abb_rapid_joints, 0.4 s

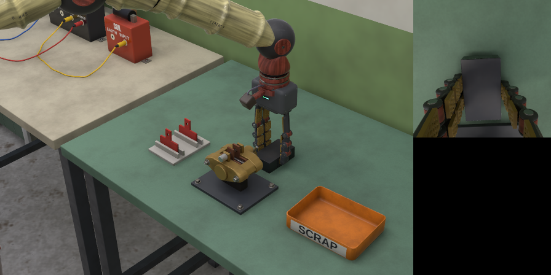R joints 5 58 14 49 0 58 -25, 826 -65 881, 0 0 -100, 35 -94 0, 49. Torso joints 264. Camera 230 -1146 1752, 31 77 -56, 92 -40 -4
MoveAbsJ [4.8,57.9,14.2,49.0,0.1,58.1,-25.4], vmax, fine, tool0;
g_MoveTo 48.8;
Set_torso [263.6];

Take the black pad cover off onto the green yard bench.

MoveAbsJ [4.8,58.1,14.2,48.9,0.0,58.2,-25.3], vmax, fine, tool0;
g_MoveTo 63.9;
